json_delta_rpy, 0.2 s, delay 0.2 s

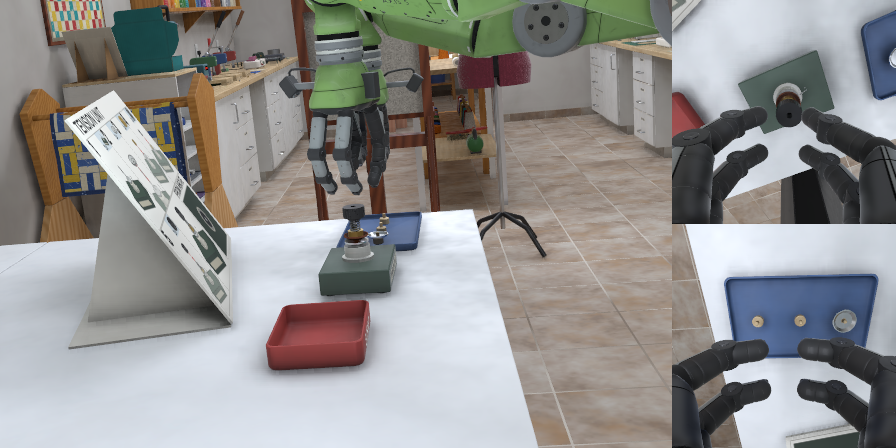R 499 -375 1020, 0 0 -100, 0 100 0, 20, tips 18 -18 130, 18 18 130, -18 18 130, -18 -19 131. L 499 -114 1049, 0 0 -100, -41 -91 0, 27, tips 18 22 147, 18 -22 147, -18 -22 147, -18 22 147. Base. Camera 357 984 1262, 15 -96 -24, -99 -13 -10

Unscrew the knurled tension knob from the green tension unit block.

{"left": {"position": {"x": 1.5, "y": -3.0, "z": -14.8}, "rotation": {"roll": 0.1, "pitch": 0.1, "yaw": -8.0}, "grip": 0.10, "thumb": {"thumb_x": 0.0, "thumb_y": -1.1, "thumb_z": -0.2}, "index": {"index_x": 0.0, "index_y": 1.1, "index_z": -0.2}, "middle": {"middle_x": 0.0, "middle_y": 1.1, "middle_z": -0.2}, "ring": {"ring_x": 0.0, "ring_y": -1.1, "ring_z": -0.2}}}
